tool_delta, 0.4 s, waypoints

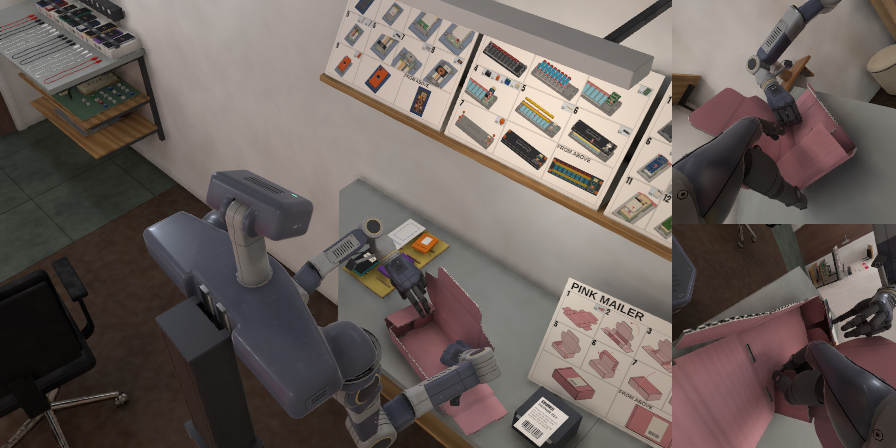R 264 1525 1056, 35 89 28, -72 7 69, 0, tips 29 55 118, 19 59 125, 4 48 121, -12 51 122, -27 54 109. L 148 1450 1231, 37 92 -16, -44 33 83, 94, tips 15 6 125, 23 -103 125, 6 -103 125, -10 -40 66, -21 -39 59. Base. Camera 1545, -3 68 73, 100 5 0

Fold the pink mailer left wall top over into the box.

R507499511500501500500t492524484i500474488m500498499r500500500l500500500 L498502518516500496487t500494500i500508500m500507500r500499500l500500500 B500500500
